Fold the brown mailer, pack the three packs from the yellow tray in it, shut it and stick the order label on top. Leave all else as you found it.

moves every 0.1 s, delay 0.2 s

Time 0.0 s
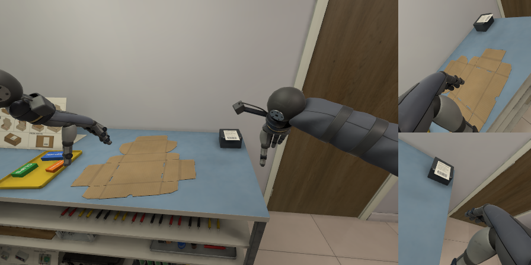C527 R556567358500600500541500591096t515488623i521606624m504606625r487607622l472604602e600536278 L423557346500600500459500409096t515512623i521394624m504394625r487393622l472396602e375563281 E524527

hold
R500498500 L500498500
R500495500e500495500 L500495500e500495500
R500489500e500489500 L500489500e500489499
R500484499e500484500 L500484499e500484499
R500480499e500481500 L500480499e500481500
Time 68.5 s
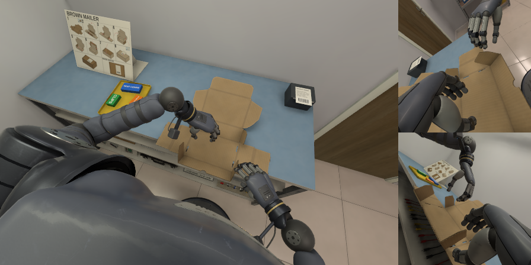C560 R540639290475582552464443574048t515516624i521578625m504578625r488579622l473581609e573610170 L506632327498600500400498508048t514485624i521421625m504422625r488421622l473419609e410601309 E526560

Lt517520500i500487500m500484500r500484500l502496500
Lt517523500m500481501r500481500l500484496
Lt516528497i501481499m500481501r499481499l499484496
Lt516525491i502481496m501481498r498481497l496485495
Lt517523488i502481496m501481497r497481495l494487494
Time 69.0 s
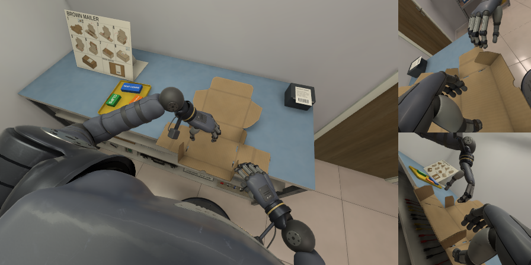C560 R540639290475582552464443574048t515516624i521578625m504578625r488579622l473581609e573609170 L506632327498600500400498508074t526499625i521412625m504410626r488409622l474414609e410601309 E526560

Lt517518487i502482494m500481496r498482494l495489494
Lt515510489i502482492m500481494r498482492l496490493
Lt518506489i502483491m500481492r498483491l497491493
Lt517501491i501484490m500482491r498483489l497490492
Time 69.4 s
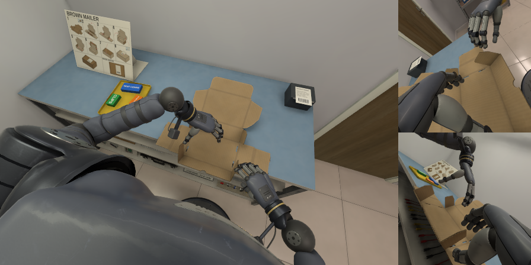C560 R540639290475582552464443574048t515516624i521578625m504578625r488579622l473581609e573609170 L506632327498600500400498508096t546525615i523389621m505387624r485386618l468395602e410601309 E526560

Lt514500493i501486489m500485491r499486490l496490491
Lt515499491i501489490m500489493r499490492l497491491
Lt514498492i501489490m500492496r500493495l498494493
L499501501t516497489i501491491m500495497r500495496
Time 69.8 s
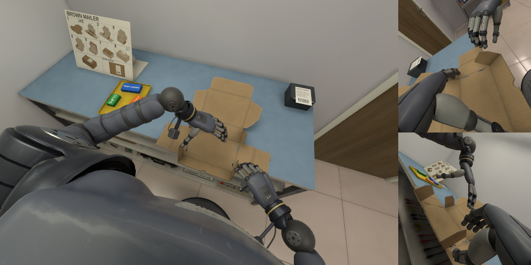C560 R540639290475582552464443574048t515516624i521578625m504578625r488579622l473581609e573609170 L506632327498600500400498508096t566530603i525369609m505364614r483366606l464383592e410601309 E526560

L497504507500501497500t516496488m500495498r500496497
R499500500 L495507513499502493500t515497486i500498497m500495497r500496497
L492511520498504489500t514496487i501496495m500495497
L489515525497506487500t513495486m500494495
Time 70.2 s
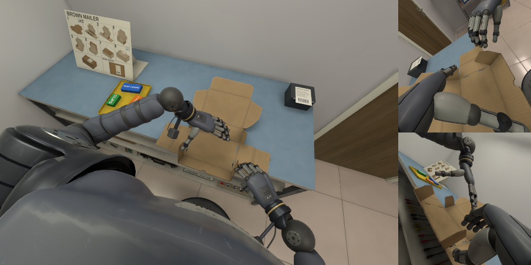C560 R540639290475582552464443574048t515516624i521578625m504578625r488579622l473581609e573609170 L506633328500600500400500508096t585526592i526358599m504356609r483358600l462377585e409600309 E526560

L487517529497506486500t511496486m500495495
L487517531498506485500t510497484r500500499e499506492
L488517530498506485500t510494483i500499499
R500500499 L489518528498506485500t509493485r499499498
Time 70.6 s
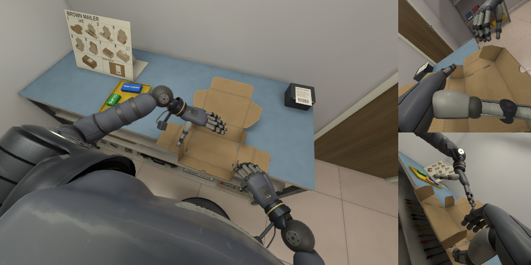C560 R540639290475582552464443574048t515516624i521578625m504578625r488579622l473581609e573610170 L502638338517598495403518515096t603518576i527355596m504348604r483355597l462377585e404598306 E526560

L491520521499504489500t507494487r499496495
L495523513499503493500t506494488
R499500500 L498522506t505494487i500501500
L500518502t505493485r500500499
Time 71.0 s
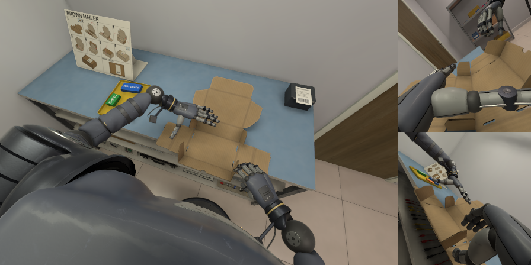C560 R540639289475582552464443574048t515516624i521578625m504578625r488579622l473581609e573609170 L498646349537592490410538522096t614512557i527355595m504347602r482356599l462377585e408603304 E526560

L500511500501500500500t504493484i500502501
Lt503494487
Lt502496492r500497497
hold
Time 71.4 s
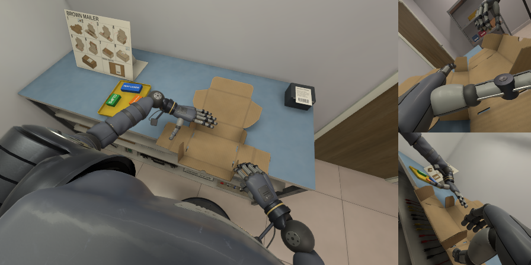C560 R540639290475582552464443574048t515516624i521578625m504578625r488579622l473581609e572609170 L498653351540591490412541523096t620503539i527356596m504347602r482355598l462377585e412606304 E526560

Lr500497496
Lr500502501
R501500500
Lr500502502
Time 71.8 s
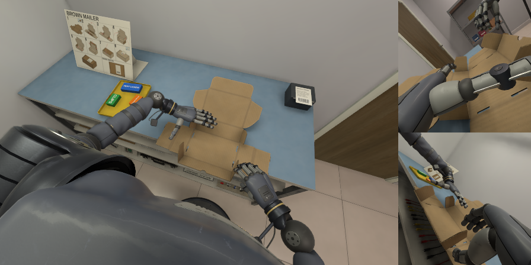C560 R540639290475582552464443574048t515516624i521578625m504578625r488579622l473581609e572609170 L498653351540591490412541523096t622498532i527357596m504347602r482353595l462377585e412606303 E526560

hold
hold
R500505500 L500506499
R500510500 L500512499
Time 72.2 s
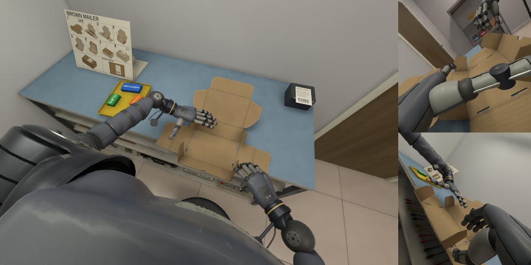C560 R540639290475582552464443574048t515516624i521578625m504578625r488579622l473581609e573609170 L498653351540591490412541523096t622498532i527357596m504347602r482355597l462377585e412606303 E526560

R501511500 L500513500
R501509500 L500510501
R500508501 L500508500
R500506502 L500507499
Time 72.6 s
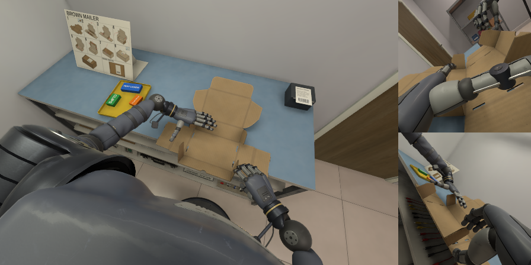C560 R540643290475582552464443574048t515516624i521578625m504578625r488579622l473581609e575609170 L498658351540591490412541523096t622498532i527357596m504347602r482355597l462377585e413607303 E526560

R502503506 L499504494
R503500510 L498501488
R504500512i500499500 L498500485
R504500513 L498501485
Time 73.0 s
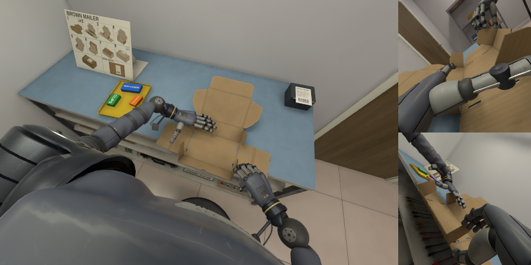C560 R541645292475582552464443574048t515516624i521580625m504578625r488579622l473581609e576610172 L498660350540591490412541523096t622498532i527357596m504347602r482355597l462377585e414608302 E526560

R504501513i500498500 L497501485
R504502513 L497502485
R504504513 L498503486
R504505513i499497501 L498503486
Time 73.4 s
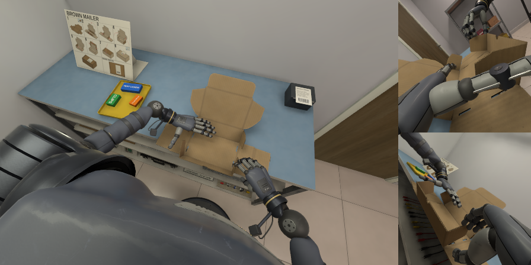C560 R542645297475582552465443574048t515515624i521580625m504578625r488579622l473581609e576613177 L496660343539591490412541523096t622498532i527357596m504347602r482355597l462377585e410608298 E526560

R504505512 L498505486
R503506512 L498506486
R503507511i499496500m501501500e498505511 L497508487
R503508511i499495499m501502500 L496509488
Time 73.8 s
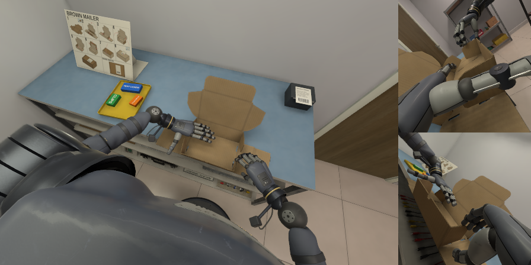C560 R544646302475582552464443574048t515515624i521580626m504577625r488579622l473581609e577616182 L496661337540591491412541523096t622498532i527357596m504347602r482355597l462377585e407608294 E526560

R504508511 L496510489
R503508510m500503501 L497511490
R502506506i499494499m500504501 L498508494
hold
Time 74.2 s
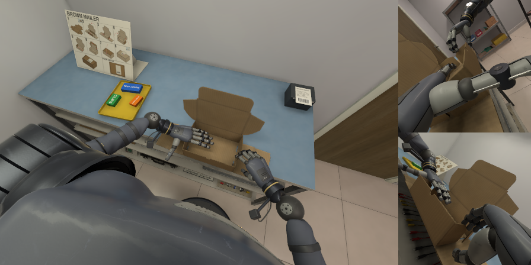C560 R545649307475582552464443574047t515515624i521580626m504576624r488579622l473581609e577618187 L494665332540591491412541523096t622498532i527357596m504347602r482355597l462377585e405608290 E526560

Rm500505501 L500505499
R500501501
Rm501506502 L500505499i499505507m500508508r501506507
Ri500494499 Li497505507m499516514r503515514
Li496505507m499516514r504515513
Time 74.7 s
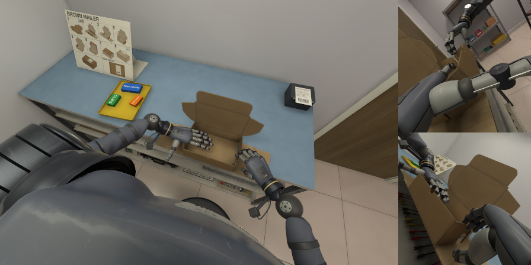C560 R545650308475582552465443574048t515515624i521579625m504577624r488579622l473581609e578618188 L494665331539591491412540523096t622498532i527357597m504347602r482355598l462377585e405608289 E526560

Ri499493499 Li496515512m499517512r503516512
Rm500506502 Li498515512m500518510r502518510
Li499516512m500518509r501518509
Ri499492500 Li499517510m500515506r501515506
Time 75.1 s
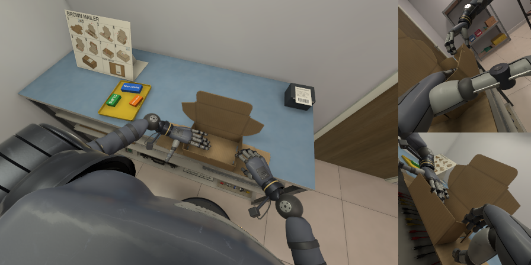C560 R545650308475582552464443574048t515515624i522580625m504578625r488579622l473581609e577618188 L494665331539591491412540523096t622498532i523369610m504367619r486373613l462377585e405608289 E526560

Li499515507m500511503r500512503
Rm501506501 Li499514506m500507501r500509502
Ri498491499 Li500510503m500506500r500508501
Li500508502m500506500r501506500
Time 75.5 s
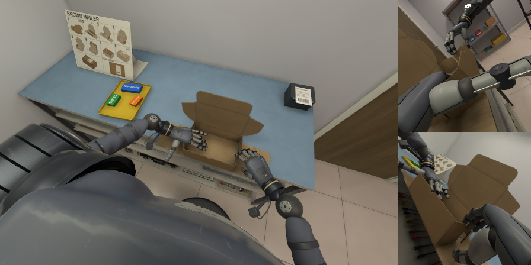C560 R545650308475582552465443574049t515515624i522580626m504578626r488579622l473581609e577618188 L493665331539591491412540523095t622498532i521391623m504386626r487393621l462377585e405608289 E526560

Ri498490499 Li500509502m500506500
Li499513503m500507500
Ri498490498 Li499516503m501507500r500501500
Ri498489498 Li499518503m501507499
R500495500 Li500518503m501507499
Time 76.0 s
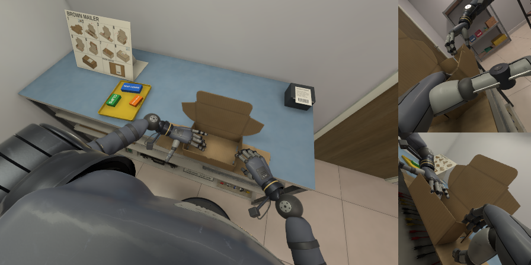C560 R545650308475582552464443574048t515515624i522580626m504578625r488579622l473581609e577618188 L494665331540591491412541523088t622498532i521397624m504392626r488400622l462377585e405608289 E526560

R501488500m502507501 Li500518502m500507499
R504481498 Li500518502
R509478495i499495499m501506501
R518487487500497500500i501506501m499497499e527486489
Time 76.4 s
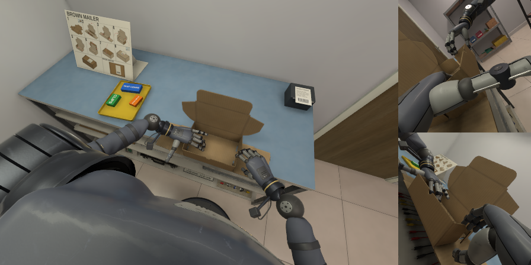C560 R545648308475582551464443574047t515515624i521576625m504578625r488579622l473581609e576619188 L494664331541591490412542523083t622498532i521402626m505399624r488401622l462377585e405608289 E526560

R528497481501493500500i501508501m499495499e549475488
R533508479500489501500i501507501m499495499e544474490
R533516480500488501500e522484493
R530519480501487501500e508493495
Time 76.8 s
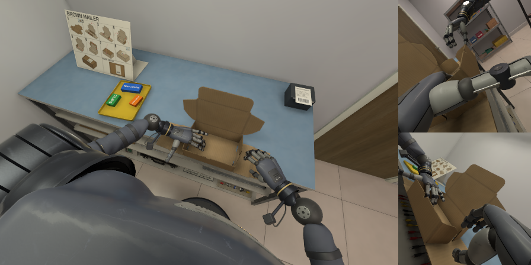C560 R553642302473582551461442572048t515515624i520575625m504581625r488579622l473581609e587612184 L494664331541591490412542523081t622498532i521402626m504400624r488401622l462377585e405608289 E526560

R531523476501485501500e505497500
R535527473501483501500
R535532473501481501500
R530536475501481501500
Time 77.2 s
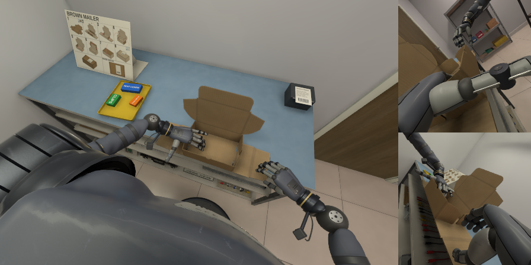C560 R567650292462581545448441562048t515515624i521578625m504579625r488579622l473581609e594608182 L494664331541591490412542523081t622498532i521403626m504401624r488401622l462377585e405608289 E526560

R519543481500482501500
R507547488500483501500
R495542496500487500500
R489531502499492500500
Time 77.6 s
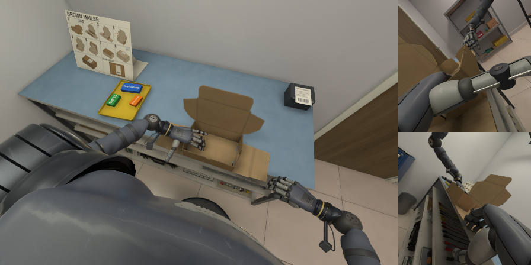C560 R579666281450579535435439545048t515515624i521578625m504579625r488579622l473581609e597610190 L494664331541591490412542523081t622498532i521403626m504401624r488401622l462377585e405608289 E526560

R491516503
hold
hold
hold
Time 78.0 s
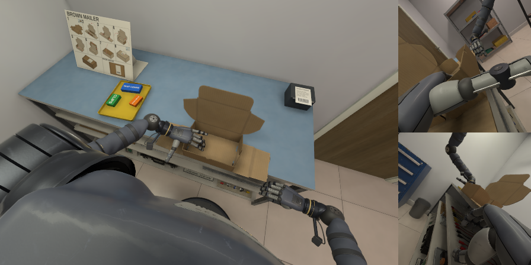C560 R576679280445578528430438536048t515515624i521578625m504579625r488579622l473581609e595615201 L494664331541591490412542523081t622498532i521403626m504401624r488401622l462377585e405608289 E526560

R493504508
R486507514
R485499515
R490486512500500500500
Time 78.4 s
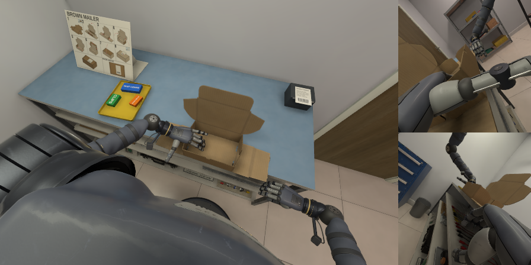C560 R575680281445579528430438536048t515515624i521578625m504579625r488579622l473581609e594615202 L494664331541591490412542523081t622498532i521403626m504401624r488401622l462377585e405608289 E526560

R497472506e509492489
R501463502501500501500e513488484
R499459502503499505500e510491487
R495460505504498509500
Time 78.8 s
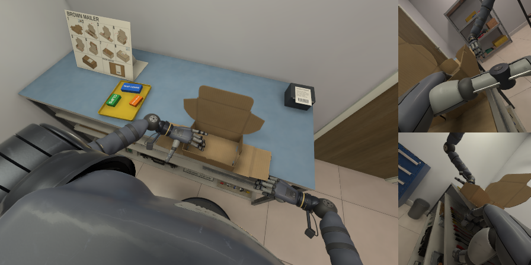C560 R571675285445579528430439536048t515515624i521578625m504579625r488579622l473581609e595615201 L494664331541591490412542523081t622498532i521403626m504401624r488401622l462377585e405608289 E526560

R493461511504497509500
R491464517504496508500 Li500498500m500494502l498500500
R489467524503495506500 Li500496499m500494501
R487471529501494504500 Li501495499m500493501
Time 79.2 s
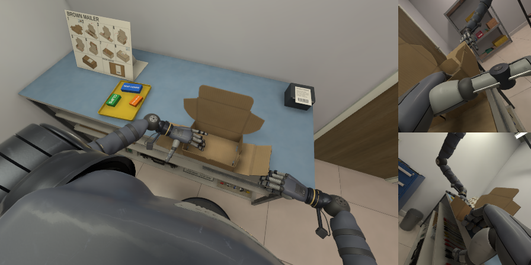C560 R569657287437572530435430531048t515515624i521578625m504578625r488578622l473581609e598613198 L494664331541591490412542523081t622498532i521403626m504401624r488401622l462377585e405608289 E526560

R485474531501494502500 Li503498500m499493500
R482478530500494500500 Li503503501
R479484527500496500500m499502500 Li503509502m500499500
R478489524500497500500m499502501 Li502510502m501505500
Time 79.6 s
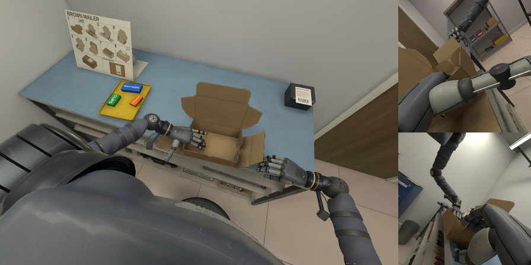C560 R564644298431567527438426524047t515515624i521578625m504577625r488579622l473581609e599614208 L494664332540591491412541523088t622498532i521396624m504393625r488401622l460377585e404608289 E526560

R477493521500498500500m499503501 Li501512502
R476494521500499500500 Li500513502m500504500
R474498518500499500500e493503516 Li499515502
R474502515499499499500 Li498515502
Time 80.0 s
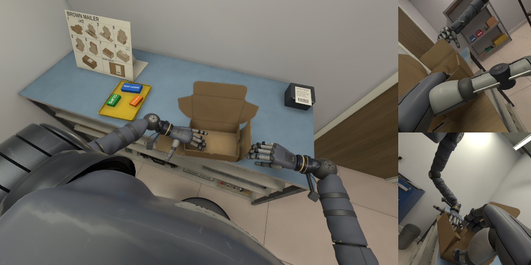C560 R554638308429567523436426520048t515515624i521578625m504578625r488578622l473581609e597616219 L494664332540591491412541523086t622498532i522400625m504394625r488401622l460377585e404608289 E526560

R477506512498500493500
R480508509496501488500r500502500 Li501514502
R484508506495501484500 Li504512503
R489507504494500482500m499503500 Li506511503
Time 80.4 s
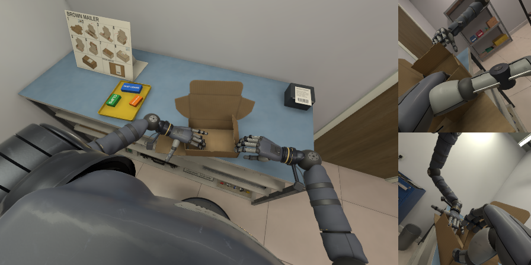C560 R544639314432570521433429520048t515515624i521578625m504578626r488577621l473581609e594617225 L494664332541591491412542522084t622498532i518403625m504396625r488401622l460377585e404608289 E526560

R492507504494500482500r499504502 L498508498499501502500i508509502
R494508505494500482500m499505499 Li508508501
R495508505494499481500m498506499 Li508505500
R495510505494498481500m498506499r499504503 Li505503500
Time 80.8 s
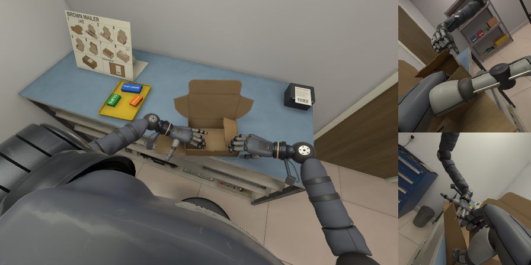C560 R540642315451586515418449524047t515515624i521578625m505576626r488577619l473581609e597615228 L494664332541591491412542522084t622498532i521403626m504396625r488401622l460377585e405608289 E526560

R496512504494499484500 Li501503500
R497516503495499486500m498506502 Li495503500
R499523503495499488500 Li491504500
R500529502495500490500m498508506 Li491506501
